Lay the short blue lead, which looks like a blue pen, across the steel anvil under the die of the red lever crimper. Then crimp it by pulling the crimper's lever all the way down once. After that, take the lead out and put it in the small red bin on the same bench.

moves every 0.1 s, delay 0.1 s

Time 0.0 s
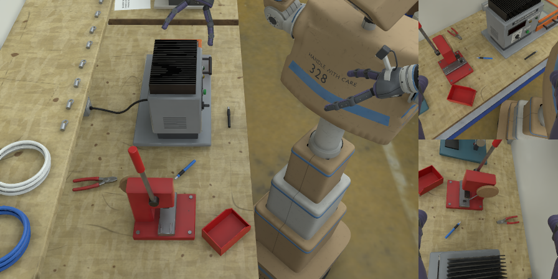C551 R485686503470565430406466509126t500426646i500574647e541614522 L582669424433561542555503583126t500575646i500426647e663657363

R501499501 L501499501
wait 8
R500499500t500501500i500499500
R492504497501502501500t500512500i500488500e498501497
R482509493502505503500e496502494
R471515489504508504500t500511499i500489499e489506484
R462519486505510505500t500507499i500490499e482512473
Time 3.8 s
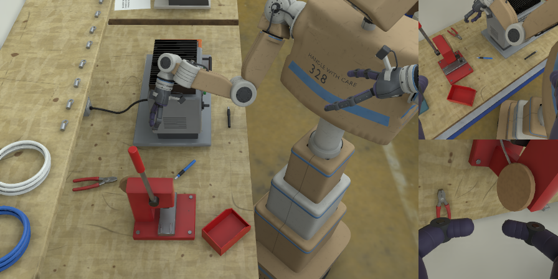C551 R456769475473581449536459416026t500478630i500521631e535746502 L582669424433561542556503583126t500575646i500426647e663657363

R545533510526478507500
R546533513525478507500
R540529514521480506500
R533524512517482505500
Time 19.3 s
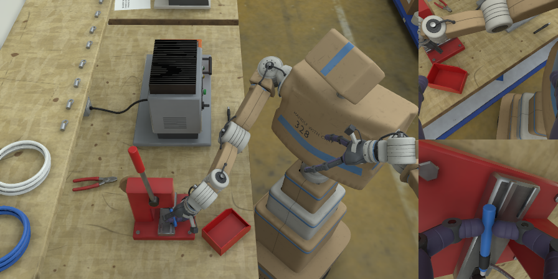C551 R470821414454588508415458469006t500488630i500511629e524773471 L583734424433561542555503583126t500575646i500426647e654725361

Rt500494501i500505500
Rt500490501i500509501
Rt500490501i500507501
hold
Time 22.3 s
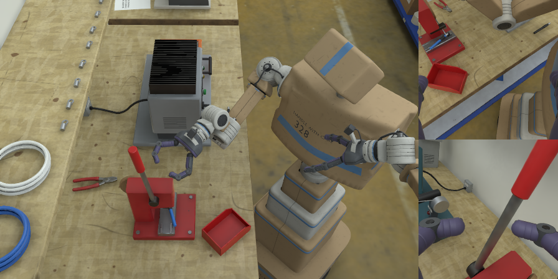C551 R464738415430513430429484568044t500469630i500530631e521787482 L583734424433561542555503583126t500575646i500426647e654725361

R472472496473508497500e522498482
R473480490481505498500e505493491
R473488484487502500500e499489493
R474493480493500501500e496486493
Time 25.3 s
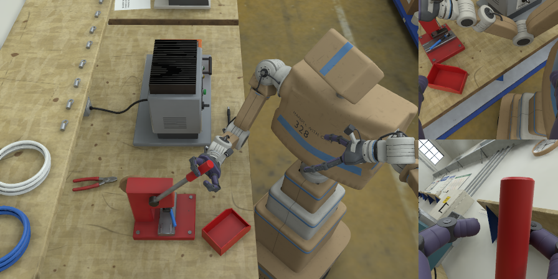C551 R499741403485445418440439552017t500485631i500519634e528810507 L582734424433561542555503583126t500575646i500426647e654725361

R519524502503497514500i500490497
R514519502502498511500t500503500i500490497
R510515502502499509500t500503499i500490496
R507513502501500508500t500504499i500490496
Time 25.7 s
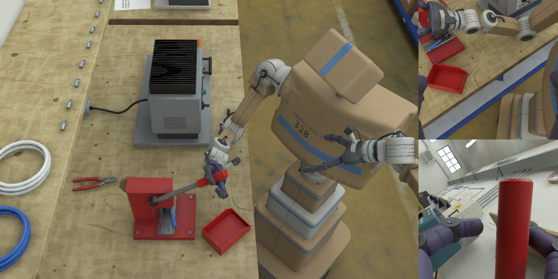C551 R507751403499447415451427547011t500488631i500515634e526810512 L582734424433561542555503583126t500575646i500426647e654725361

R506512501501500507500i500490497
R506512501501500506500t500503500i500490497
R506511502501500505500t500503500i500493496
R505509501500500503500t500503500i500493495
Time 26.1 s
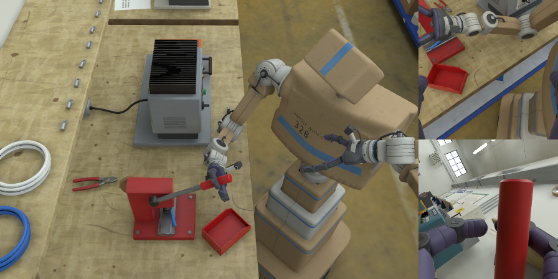C551 R510755403505448415458422545008t500492630i500516636e524810514 L582734424433561542555503583126t500575646i500426647e654725361

Rt500499500i500488493
R503504502t500502497i500478488
Rt500508493i500467479
R502502503t500512491i500463474
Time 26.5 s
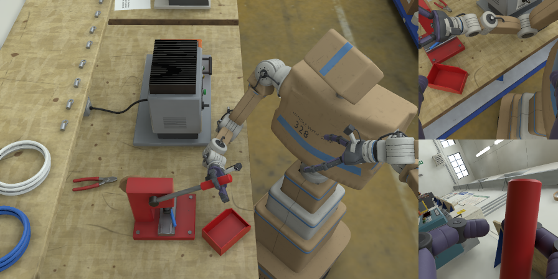C551 R510756403506449414459421544009t500494628i500519636e524810514 L582734424433561542555503583126t500575646i500426647e654725361

R498496502499502495500t500501497i500476482
R493488501498502489500t500482505i500500493
R484476501496504483500t500473508i500517497
R474465501495505479500t500476507i500522500
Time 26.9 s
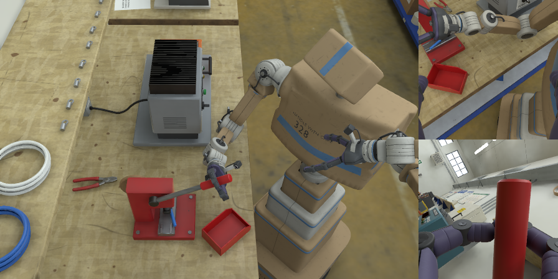C551 R508751403501448415452425545003t500490626i500511630e526810511 L583734424433561542555503583126t500575646i500426647e654725361

R464459503494506475500t500484503i500521499
R458459506493508473500i500513497
R454462505494509472500t500496501i500507497
R452466504495509472500i500501497
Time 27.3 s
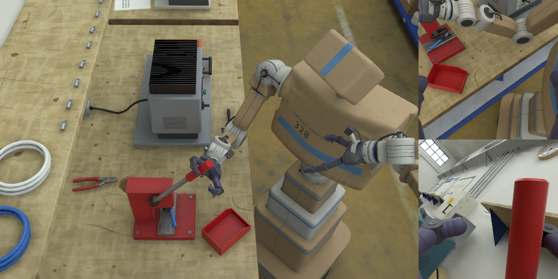C551 R493736402476446419433449554051t500470631i500537632e529807498 L582734424433561542555503583126t500575646i500426647e654725361

R448471503495510472500t500500499i500498497
R446476503496510472500i500495497
R448483503497509473500i500493497
R454489503499508476500i500492498
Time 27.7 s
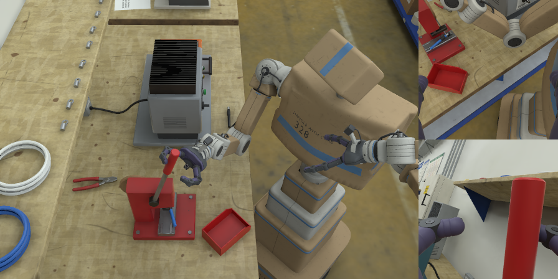C551 R471725402449456426426479564052t500469630i500538630e529797485 L582734424433561542555503583126t500575646i500426647e654725361

R461493503499508480500i500492498
R466496503500507483500i500492498
R468498503500506483500i500493498
R469500503500505483500i500493498
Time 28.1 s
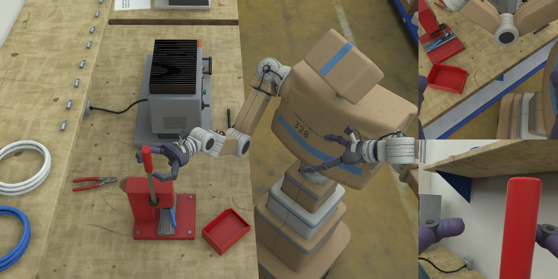C551 R455723403433471432429498570047t500469630i500532630e527787477 L582734424433561542555503583126t500575646i500426647e654725361

R470502502500504484500
R473503504501503485500
R489503511501502488500i500501501
R508504520502501493500i500503502e500505503
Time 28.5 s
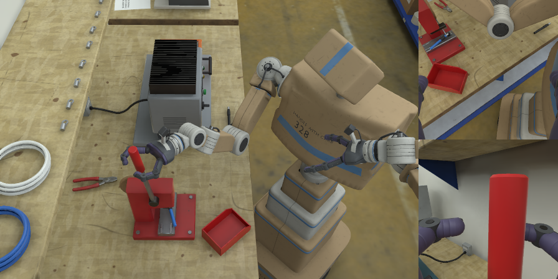C551 R443725404425486435433512573041t500469630i500527628e524779474 L583734424433561542555504583126t500575646i500426647e654725361

R523504526504500497500e504517508
R529505528506499499500e504519510
R531511524511498501500
R529518517518497502500
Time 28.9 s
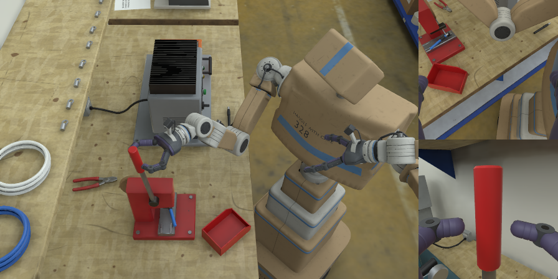C551 R453728413426493433433510574044t500469630i500529630e526787478 L583734424433561542556503583126t500575646i500426647e654725361

R529526510526495504500
R528532504532493504500
R527537498534492505500
R524538494534492505500
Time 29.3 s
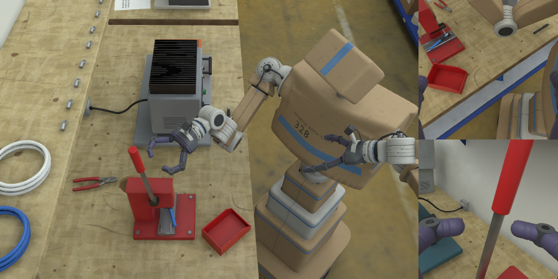C551 R465740416431515429428479566044t500469630i500530630e515788488 L582734424433561542555503583126t500575646i500426647e654725361

R522540490534492505500
R520541487534492504500
R519544485535491504500
R517545485534491503500
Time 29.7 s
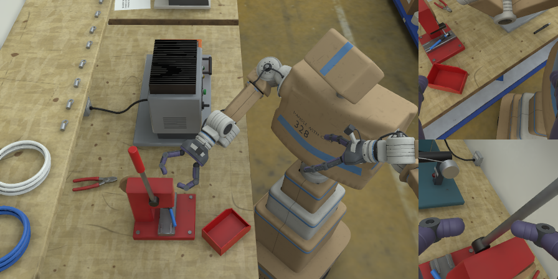C551 R474759411436543436425447540044t500469630i500530630e511784489 L582734424433561542555503583126t500575646i500426647e654725361

R514549486533491502500
R512550489533492500500
R511553494533493497500
R509554499532495495500
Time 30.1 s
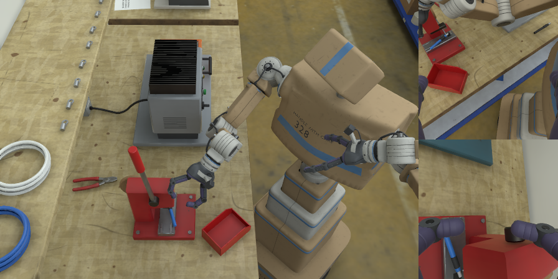C551 R479780405441569457424436502044t500469630i500530630e516781482 L582734424433561542555503583126t500575646i500426647e654725361

R508557506532497493500
R507555512530500491500
R506548516525502491500
R505539517520502492500
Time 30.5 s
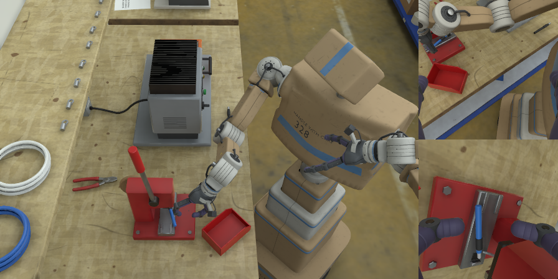C551 R482804408451587490417450474044t500469630i500530630e523779475 L583734424433561542555503583126t500575646i500426647e654725361

R503529514514502494500
R502519510509502495500
R501509506
R501502504501501499500
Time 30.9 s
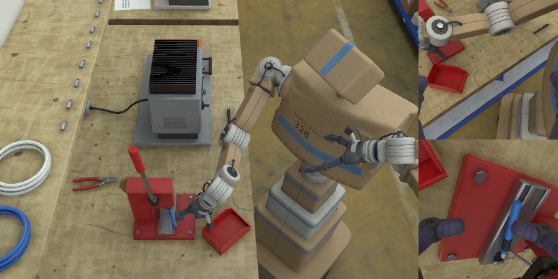C551 R484816413458591508413463468044t500469630i500530630e525777473 L583734424433561542555503583126t500575646i500426647e654725361

hold
R500499502500500500500
hold
R499498501t500507500i500495500
R492499502500501501500
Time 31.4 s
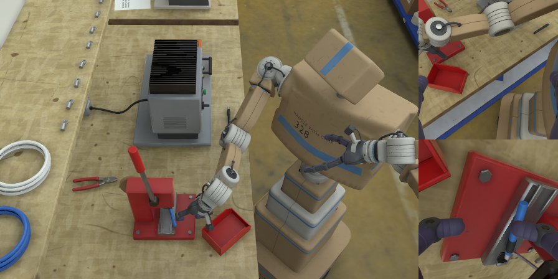C551 R484817414459591509413463468044t500469630i500530630e525777473 L583734424433561542555503583126t500575646i500426647e654725361

R484500503500502502500
R478500504500503503500t500503500i500495500
R477500503499503503500i500495500
R480501502499503502500t500502500
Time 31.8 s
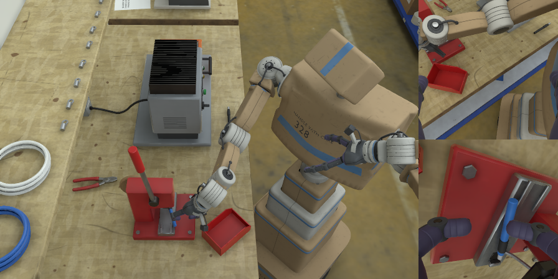C551 R477817414456589511413461470031t500476630i500524630e524773471 L582734424433561542555503583126t500575646i500426647e654725361

R486503502t500502500
R492504502500501501500t500502498i500494498
R495506502t500502500i500499501
R496506501t500503499i500493498
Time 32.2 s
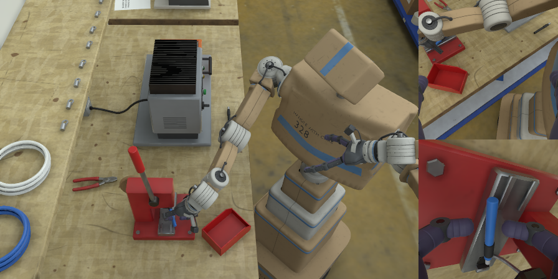C551 R471819414456589512412460473023t500479629i500519630e525769469 L583734424433561542555503583126t500575646i500426647e654725361

R497506502t500500501i500502501
R499503502
hold
hold
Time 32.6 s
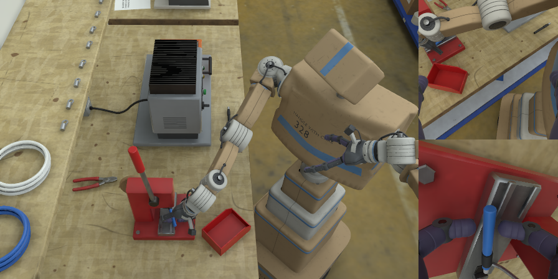C551 R470822413455589512413460473023t500479630i500519630e526766468 L582734424433561542555503583126t500575646i500426647e654725361

hold
hold
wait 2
R502498504
hold
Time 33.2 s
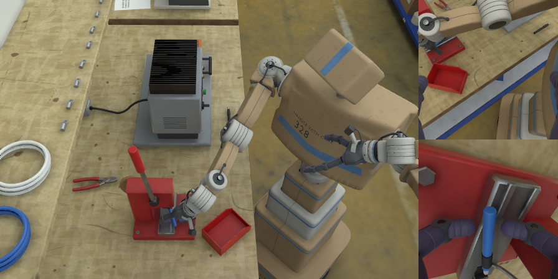C551 R470822413455589512413460473024t500479630i500520630e526767468 L583734424433561542555503583126t500575646i500426647e654725361

hold
hold
Rt500505500i500495500
hold
Rt500505500
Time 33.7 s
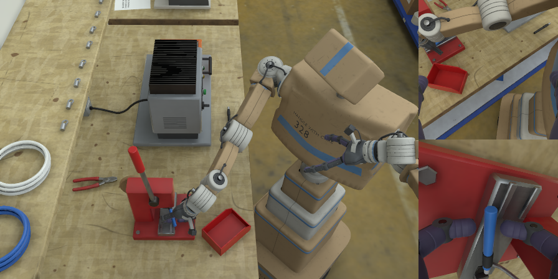C551 R470822413455589512413460473017t500483630i500517630e526767468 L583734424433561542555503583126t500575646i500426647e654725361

Rt500503500i500495500
Rt500502500i500495500
Rt500503500i500495500
Rt500503500i500495500
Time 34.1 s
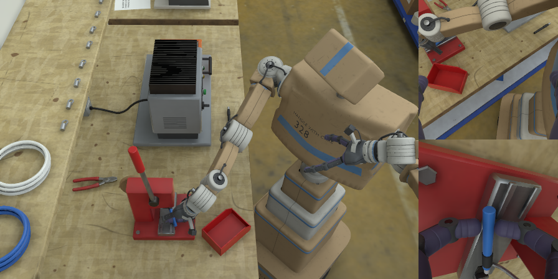C551 R470822413455589512413460473009t500486630i500512630e526767468 L583734424433561542555503583126t500575646i500426647e654725361

Rt500504500i500501500
Rt500502498i500494497
Rt500509493i500483489
Rt500515488i500473480
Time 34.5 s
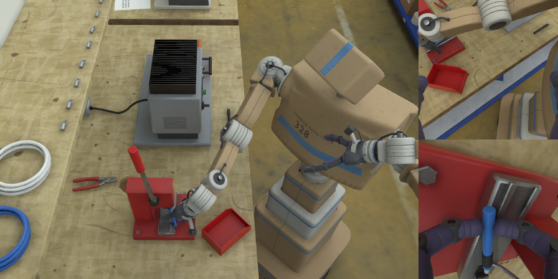C551 R470822413455589512413460473006t500488629i500511630e526767468 L582734424433561542555503583126t500575646i500426647e654725361

hold
Rt500514491i500478485
Rt500510494i500483490
R501498504t500508495i500486492
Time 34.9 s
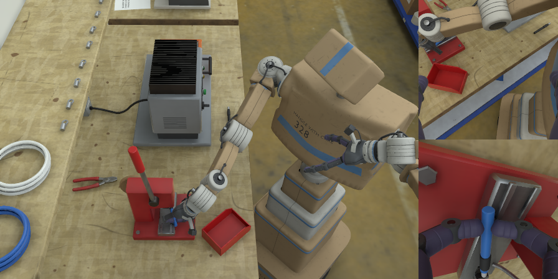C551 R470822413455589512413460473005t500488629i500510630e526767468 L583734424433561542555503583126t500575646i500426647e654725361

R503493505
R507487505499500500500
R514486505497499501500
R521487504495498502500t500510494i500483489
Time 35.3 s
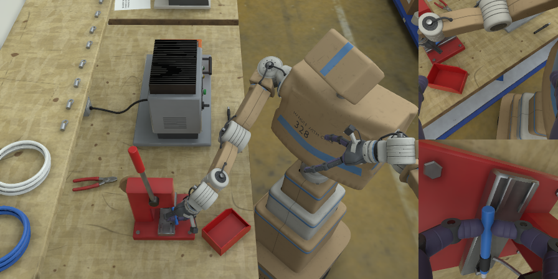C551 R473818414455589509413459473005t500488629i500510630e524773472 L582734424433561542555503583126t500575646i500426647e654725361

R528486502491498502500t500512492i500480486
R532482500486500502500t500514491i500478484
R528474497480506501500t500516489i500476481
R521467494476512500500t500517488i500473479
